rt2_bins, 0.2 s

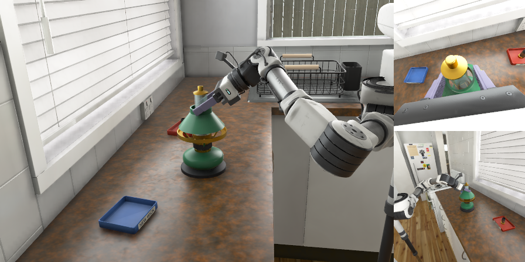R 742 -3 195, 82 -1 -57, -1 -100 0, 63. Base. Camera 573 1006 513, 16 -92 -36, -99 -16 -4

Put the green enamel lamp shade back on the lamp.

0 128 128 119 128 128 128 113 128 128 128
